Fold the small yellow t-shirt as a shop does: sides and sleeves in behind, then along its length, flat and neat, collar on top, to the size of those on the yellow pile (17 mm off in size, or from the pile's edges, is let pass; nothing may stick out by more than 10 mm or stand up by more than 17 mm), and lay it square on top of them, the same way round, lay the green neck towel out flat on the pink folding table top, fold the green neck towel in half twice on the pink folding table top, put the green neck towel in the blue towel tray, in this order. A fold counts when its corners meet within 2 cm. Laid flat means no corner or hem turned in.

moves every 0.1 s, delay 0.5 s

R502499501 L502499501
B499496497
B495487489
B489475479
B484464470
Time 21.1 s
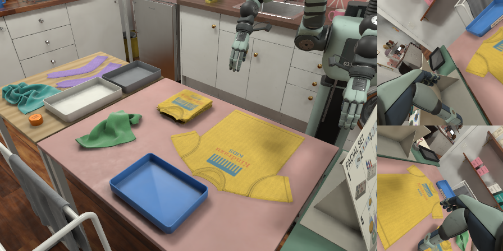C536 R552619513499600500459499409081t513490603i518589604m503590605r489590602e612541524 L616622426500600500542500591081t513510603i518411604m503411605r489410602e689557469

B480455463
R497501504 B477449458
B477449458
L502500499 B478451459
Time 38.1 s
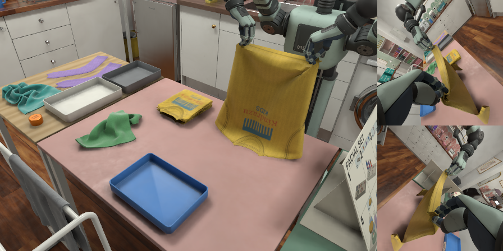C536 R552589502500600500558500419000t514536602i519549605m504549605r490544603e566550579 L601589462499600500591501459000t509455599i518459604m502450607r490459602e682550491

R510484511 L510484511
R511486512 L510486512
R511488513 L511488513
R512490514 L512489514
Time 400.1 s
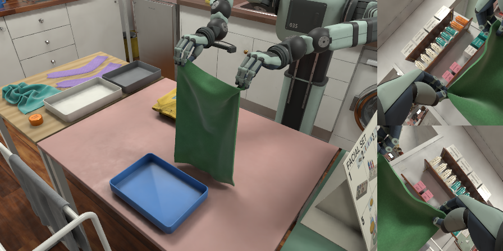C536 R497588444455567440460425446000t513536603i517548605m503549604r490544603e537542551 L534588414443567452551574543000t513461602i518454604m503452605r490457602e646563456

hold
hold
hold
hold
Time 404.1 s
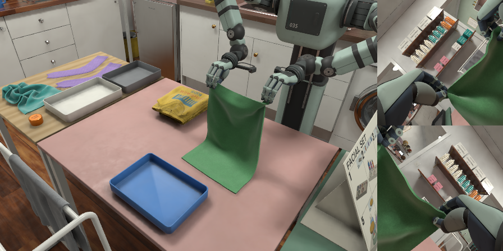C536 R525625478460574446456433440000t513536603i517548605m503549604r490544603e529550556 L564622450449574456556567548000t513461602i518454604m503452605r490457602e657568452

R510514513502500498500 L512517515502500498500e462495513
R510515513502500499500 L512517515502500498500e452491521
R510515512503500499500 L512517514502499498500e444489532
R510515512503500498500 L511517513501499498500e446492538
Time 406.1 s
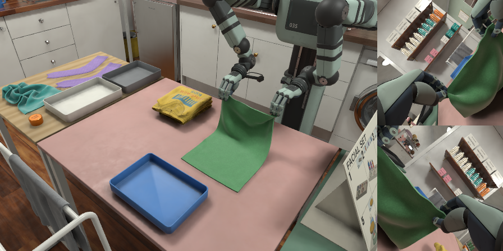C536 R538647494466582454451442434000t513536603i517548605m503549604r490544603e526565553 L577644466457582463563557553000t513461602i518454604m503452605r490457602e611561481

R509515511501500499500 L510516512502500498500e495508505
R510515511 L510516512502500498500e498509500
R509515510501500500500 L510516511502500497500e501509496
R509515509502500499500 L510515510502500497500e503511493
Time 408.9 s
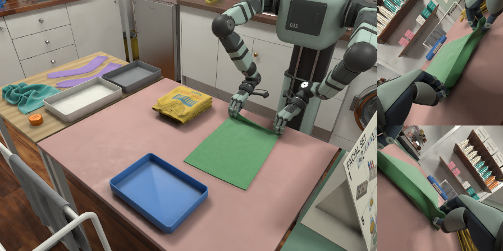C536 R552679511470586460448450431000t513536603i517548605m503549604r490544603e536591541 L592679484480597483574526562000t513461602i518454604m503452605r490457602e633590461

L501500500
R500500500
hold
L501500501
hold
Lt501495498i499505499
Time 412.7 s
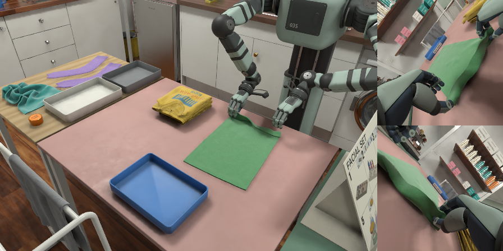C536 R552679510470587460448450430000t513536603i517548605m503549604r490544603e536591541 L592670483487598489575517563035t512484604i518437605m503437605r490437603e668603456

hold
hold
L500500502
hold
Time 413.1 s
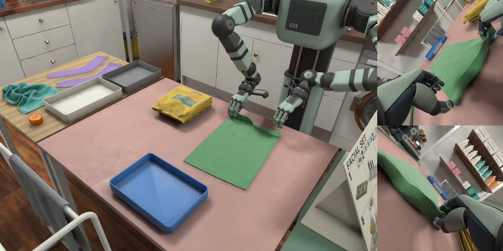C536 R552679510470587460448450431000t513536603i517548605m503549604r490544603e536591541 L592669483487598489575517564035t512484604i518437605m503437605r490436603e671605457

L501500502
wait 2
R501499502501500499500
R502498502503500498500t501507498i500493498m500498500
R502498502503500498500t501503499i500495498m500499500r500502500
R501498502503500498500t500497501i500499500m500501501r500505500
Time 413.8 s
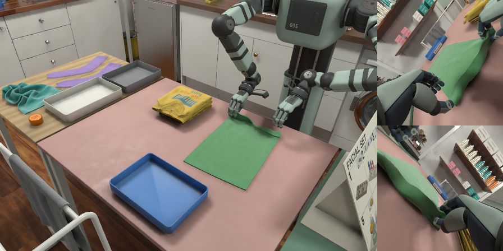C536 R552679510470587460448450431000t513536603i517548605m503549604r490544603e536591541 L592669483487598489575517564035t512484604i518437605m503437605r490436603e671605457

R501498502503500498500t500490501i500505500m500505501r500507499
R501498502503500498500t500493501i500502500m500502500r500505500
R502499502503500497500t500491501i500505500m500504500r500507500
R502499502503500497500t500497500i500501500m500501500r500503500
R501498502503500498500t500495500i500504500m500504500r500505500
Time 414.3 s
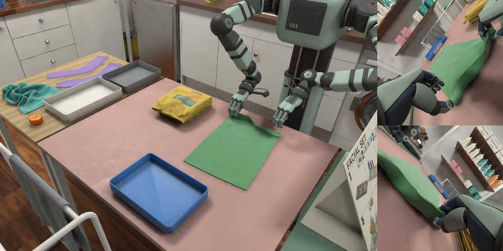C536 R553678511472589463447454429001t513535603i518548605m503549605r490545603e534590543 L592669483487598489575517564035t512484604i518437605m503437605r490436603e671605457

R501498502503500498500t500499500i500502500m500501500r500502500
R502498502503500498500t500496500i500505500m500505500r500505500
R501498502502500498500t500493500i500507500m500507500r500507500
R501499502t500492500i500508500m500508500r500508500
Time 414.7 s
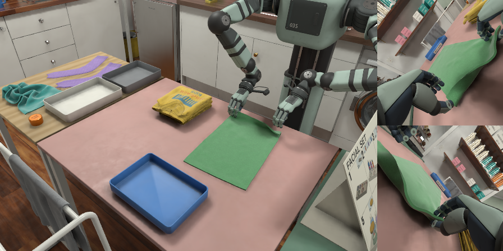C536 R553678512475591467446459427012t513527604i518551605m503552605r490551602e532588545 L592669483487598489575517564035t512484604i518437605m503437605r490436603e671605457

hold
hold
hold
R500496501502500499500
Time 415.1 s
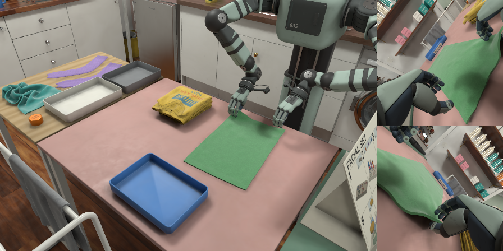C536 R554677512478593471444464425018t513524604i518555605m503555605r490555602e529588548 L592669483487598489575517564035t512484604i518437605m503437605r490436603e671605457

R500492500503500498500
R500490500503500497500
R500488500504500497500m500501500
R501487500504500496500
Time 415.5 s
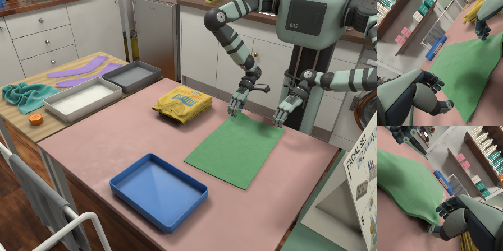C536 R554677512479594472444465425034t512516604i518563605m503562605r490563602e529587549 L592669483487598489575517564035t512484604i518437605m503437605r490436603e671605457

R501486499504500496500t500499500r500501500
R504486497503499496500
R500486499503499497500
R500486497503499498500
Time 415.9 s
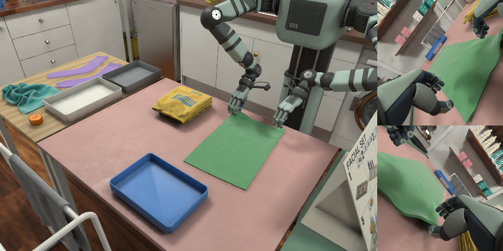C536 R554674512482596476443471423034t512516604i518563605m503563605r490563602e522588559 L592669483487598489575517564035t512484604i518437605m503437605r490436603e671605457

R496489499503500499500
R495493501
R498496501
L501500500
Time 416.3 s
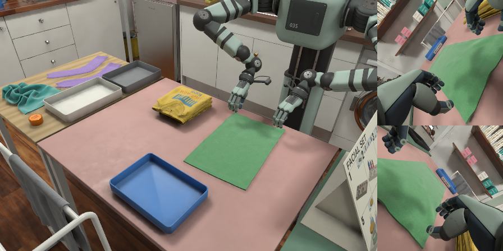C536 R555669512488598482442479422035t512515604i518563605m503564605r490564602e518601581 L592669483487598489575517564035t512484604i518437605m503437605r490436603e671605457

hold
hold
hold
hold
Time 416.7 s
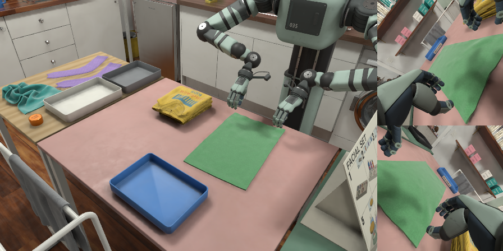C536 R553665512490599486442483421035t512515604i518563605m503564605r490564602e523614594 L592669483487598489575518564035t512484604i518437605m503437605r490436603e671605457

R496498494m500499500r500499500 L496496497e515517509
R491496488t500501500i500499500 L491493490500499500500t500499500m500501500r500501500e525532519
R489495485501500500500t500503500i500498500r500498500e522531511 L491492485501498500500t501498500i500501500e522537524
R488494484501499500500t500501500i500499500r500499500e527535509 L490491483500498500500t501493499i500503500
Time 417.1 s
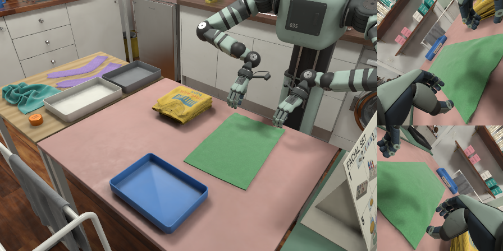C536 R553665512490599486441483421035t512515604i518563605m503564605r490564602e523613594 L592669483487598489575517564035t512484604i518437605m503437605r490436603e671605457

R486495484t500501500i500499500r500498500e524528499 L490491480500497499500t500499500i500502500m500502500r500502500
R482493479500500500500t501505500i500497500m500498500e519521487 L486490477500497499500t500498500m500501500e494535528
R480495476501500499500t500501500i500499500r500498500e516516480 L485492473501496499500t500502501e485525522
R480496474501499499500t500503500i500498500m500499500r500499500e506504475 L483494472501496499500t500500501
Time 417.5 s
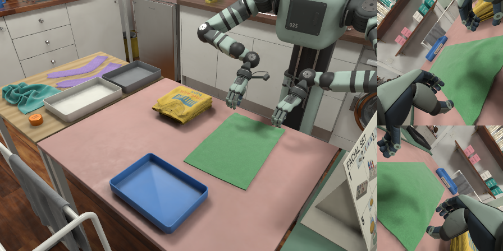C536 R551664509490599486441483421035t512515604i518563605m503563605r490564602e525616595 L590667481487599489575517564035t512484604i518437605m503437605r490436603e677612461

R480497473501499499500t500499500i500499500e494492471 L483497473501496498500t500495499i500503500m500501500r500501500e477506505
R480498473502500499500t500501500r500499500e488484470 L483498473501497498500t500499500i500501500m500502500e475495493
R480499472502500499500t500506499i500497499m500498500e486479469 L482498472501497499500t500496499i500501500m500501500r500501500e475486486
R481499472502500499500t500501500i500501500e487477470 L482498472502496499500t500502500e476482483
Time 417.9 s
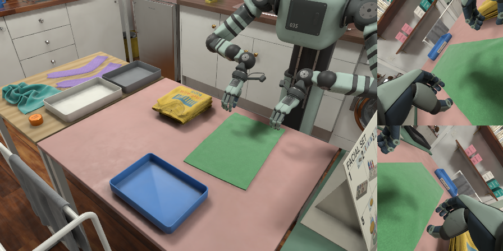C536 R545662501491599487442484420032t513518604i518561605m503562605r490562602e536630595 L585664473489599490573515567030t513481604i518439605m503439605r490438603e679628473

R482499472502500498500t500503500i500498500m500499500r500499500e489475471 L483498473502496499500t500500501r500501500e475479483
R482499473502500498500t500497500i500501500m500499500e491475471 L484498473502496498500t500496500i500502500m500501500e476477483
R484500475502500499500t500498500 L485499475502497498500t500501500i500501500e478478486
R485500476502500499500i500501500 L485498477502497499500e479478488
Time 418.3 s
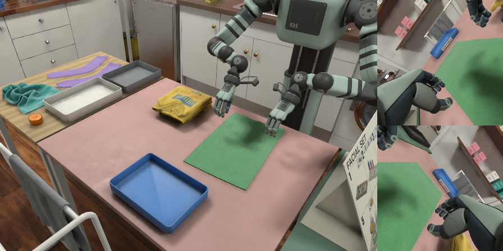C536 R535662488493599491442488419028t513519604i518559605m503561605r490560602e533626579 L576663459492599492569511571026t513479604i518441605m503440605r490439602e666629473

R487501478501500498500 L487499479502497499500t500503500e480481492
R488500481501500499500 L489498481501497498500
R491500486501500500500 L492499486501498499500
R497499494 L497499494
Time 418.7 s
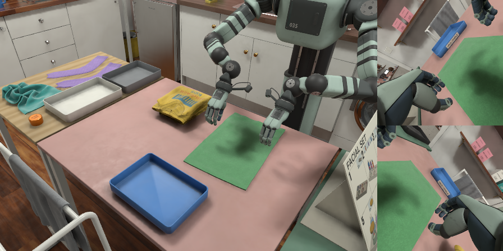C536 R526662475495600494442493419025t513521604i518558605m503559605r490559602e530616567 L568663447495600495565507576024t513478604i518441605m503440605r490440602e656620467

hold
R501498501
L501499501
hold
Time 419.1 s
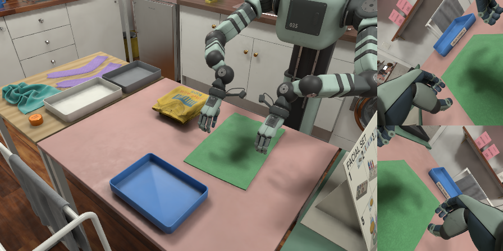C536 R520663466498600497442496418026t513520604i518559605m503559605r490559602e532612558 L563663437498600497561504579026t513480604i518441605m503441605r490441602e649614464

hold
Le496488494
Le495478489
L501498501e494475489
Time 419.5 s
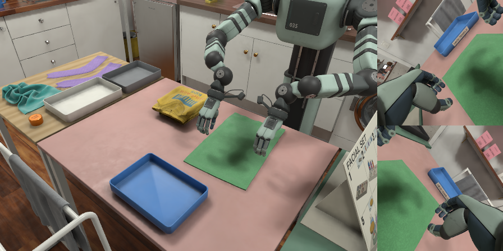C536 R520663465497600497442496418026t513520604i518559605m503559605r490559602e532612558 L562663437498600497561504579026t513480604i518441605m503441605r490441602e649614464

L501499501e493476491
Le493477493
Le492476494
L501499502e491476495
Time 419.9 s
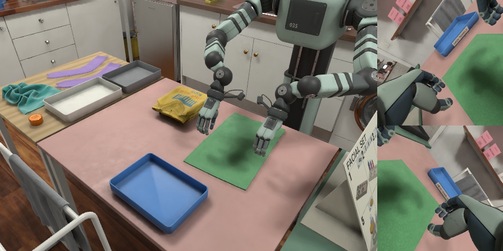C536 R520663464497600497442496418026t513520604i518559605m503559605r490559602e532612558 L562663436498600497561504579026t513480604i518441605m503441605r490441602e648609462

Le490477497
R501499501 Le490477498
L500499501e488478500
L501500501e487476501
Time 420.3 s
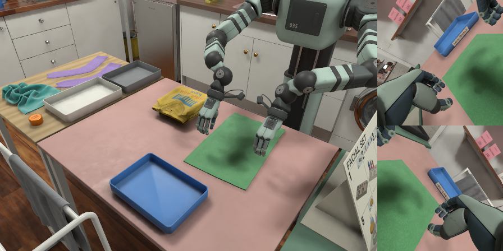C536 R520662464497600497442496418026t513520604i518559605m503559605r490559602e532612558 L562663436497600497561504579026t513480604i518441605m503441605r490441602e646598458

Le487476502
Le486477504
Le486480506
hold
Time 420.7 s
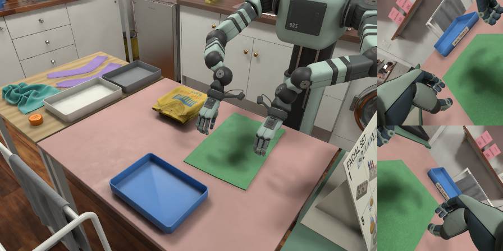C536 R520663465497600497442496418026t513520604i518559605m503559605r490559602e532612558 L562663436497600497561504579026t513480604i518441605m503441605r490441602e643588457

L501499501500500499500e494497502
Le495499501
hold
hold
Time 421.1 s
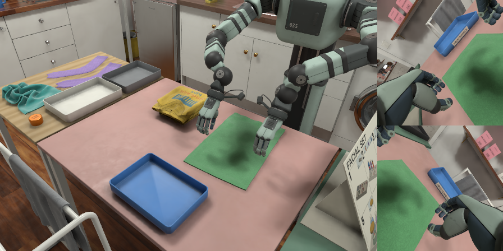C536 R520663465497600497442496418026t513520604i518559605m503559605r490559602e532612558 L562663436497600497561504579026t513480604i518441605m503441605r490441602e639580457

hold
B507499500
B518498500
B529498501
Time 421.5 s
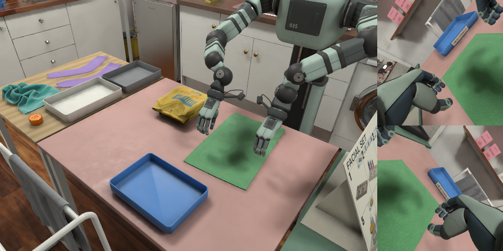C536 R520663465497600497442496418026t513520604i518559605m503559605r490559602e532612558 L562663436498600498561503579026t513480604i518441605m503441605r490441602e636576458

B534497501
B535497501
B530497501
B521498501
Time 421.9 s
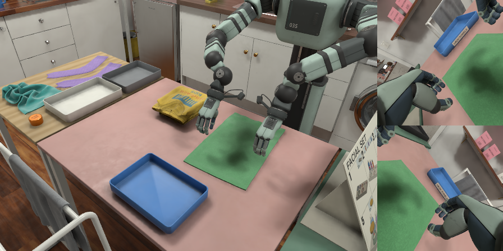C536 R518662463497600496442495418026t513520604i518559605m503559605r490559602e530612555 L560662435498600497561504579026t513480604i518441605m503441605r490441602e634576456

hold
hold
R503497503500500500500
R501499501
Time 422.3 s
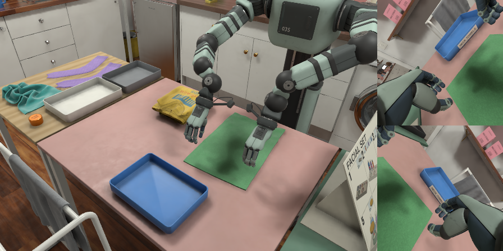C536 R507664450498600497442497418026t513520604i518559605m503559605r490559602e520612545 L549664422499600498561503579026t513480604i518441605m503441605r490441602e624576446

hold
hold
hold
hold
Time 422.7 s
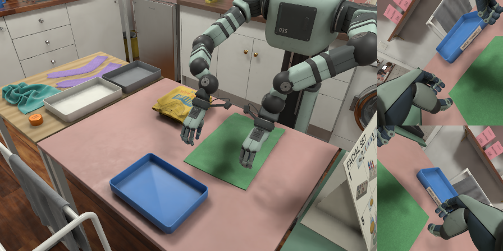C536 R506662450497600497443496418026t513520604i518559605m503559605r490559602e518612544 L549662422498600497561504579026t513480604i518441605m503441605r490441602e623576444

L502498502
hold
R500500500 L500500500
R499503497501500499500 L499503496501499499500
